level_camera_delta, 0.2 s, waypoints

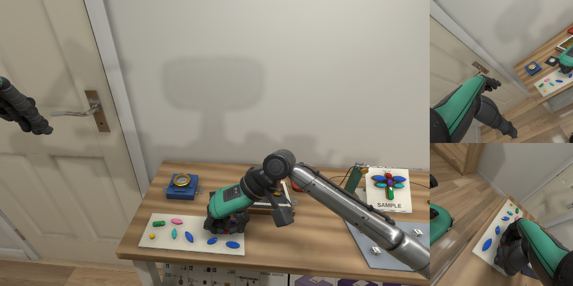R 18 429 288, 1 100 0, -100 1 1, 2, tips 18 33 106, 19 56 108, 6 44 74, -10 40 66, -21 39 59. L -278 138 219, 0 100 0, -7 0 -100, 96, tips 15 12 123, 21 -106 124, 4 -106 125, -13 -107 122, -28 -104 102. Base. Camera 434, -1 52 85, 100 1 0

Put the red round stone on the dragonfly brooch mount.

R500500500500500500498t501504498i500496498m500500497r500500497l501500497 L500500500
